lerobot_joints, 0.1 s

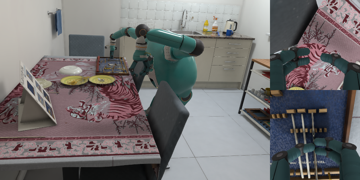R joints 50 99 -95 34 -18 64 -148, 250 -825 26, 5 -1 -100, -18 -98 0, 0, tips 0 -9 129, 12 6 131, -12 7 130. L joints 108 113 -69 99 -71 103 34, 401 498 288, 0 0 -100, 94 34 0, 21, tips 0 20 130, 12 -18 130, -12 -18 130. Torso joints 399. Base. Camera 805 1587 690, -31 -87 -38, -95 31 6
{"right_j1.pos": 50.5, "right_j2.pos": 99.3, "right_j3.pos": -95.2, "right_j4.pos": 34.5, "right_j5.pos": -18.1, "right_j6.pos": 64.3, "right_j7.pos": -148.2, "right_grip.pos": 0, "right_thumb_x.pos": 0.0, "right_thumb_y.pos": -9.0, "right_thumb_z.pos": 129.4, "right_index_x.pos": 11.5, "right_index_y.pos": 6.3, "right_index_z.pos": 130.7, "right_middle_x.pos": -11.5, "right_middle_y.pos": 6.7, "right_middle_z.pos": 130.4, "left_j1.pos": 108.4, "left_j2.pos": 113.3, "left_j3.pos": -68.9, "left_j4.pos": 98.9, "left_j5.pos": -70.9, "left_j6.pos": 102.5, "left_j7.pos": 34.2, "left_grip.pos": 17, "left_thumb_x.pos": 0.0, "left_thumb_y.pos": 20.2, "left_thumb_z.pos": 129.7, "left_index_x.pos": 11.5, "left_index_y.pos": -18.4, "left_index_z.pos": 130.3, "left_middle_x.pos": -11.5, "left_middle_y.pos": -18.3, "left_middle_z.pos": 130.3, "t1.pos": 399.5, "forward.pos": 0.0, "left.pos": 0.0, "turn_left.pos": 0.0}

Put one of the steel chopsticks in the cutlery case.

{"right_j1.pos": 50.0, "right_j2.pos": 97.9, "right_j3.pos": -95.2, "right_j4.pos": 33.3, "right_j5.pos": -18.1, "right_j6.pos": 64.2, "right_j7.pos": -148.2, "right_grip.pos": 0, "right_thumb_x.pos": 0.0, "right_thumb_y.pos": -6.3, "right_thumb_z.pos": 127.9, "right_index_x.pos": 11.5, "right_index_y.pos": 4.2, "right_index_z.pos": 129.1, "right_middle_x.pos": -11.5, "right_middle_y.pos": 4.2, "right_middle_z.pos": 128.8, "left_j1.pos": 108.4, "left_j2.pos": 113.3, "left_j3.pos": -68.9, "left_j4.pos": 98.9, "left_j5.pos": -70.9, "left_j6.pos": 102.5, "left_j7.pos": 34.2, "left_grip.pos": 17, "left_thumb_x.pos": 0.0, "left_thumb_y.pos": 20.7, "left_thumb_z.pos": 129.7, "left_index_x.pos": 11.5, "left_index_y.pos": -18.5, "left_index_z.pos": 130.2, "left_middle_x.pos": -11.5, "left_middle_y.pos": -18.4, "left_middle_z.pos": 130.3, "t1.pos": 399.5, "forward.pos": 0.1, "left.pos": 0.0, "turn_left.pos": 0.0}
